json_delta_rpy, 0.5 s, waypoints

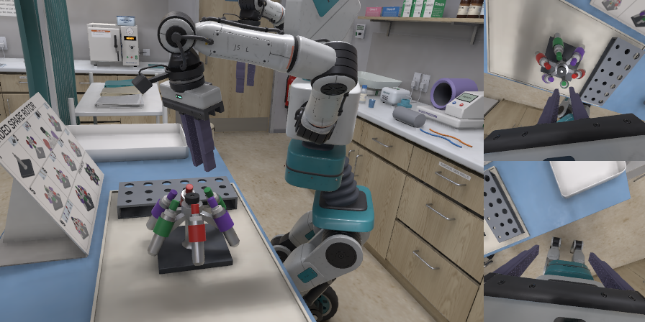R 299 57 281, 0 0 -100, 0 -100 0, 128. L 251 573 207, -13 -21 -97, 87 -50 -1, 26. Base. Camera 13 1221 486, 22 -90 -37, -96 -26 6

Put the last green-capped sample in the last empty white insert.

{"right": {"position": {"x": 0.1, "y": 0.0, "z": -0.1}}, "left": {"position": {"x": 1.4, "y": -1.0, "z": 55.9}, "rotation": {"roll": 9.3, "pitch": -5.7, "yaw": -0.5}}}
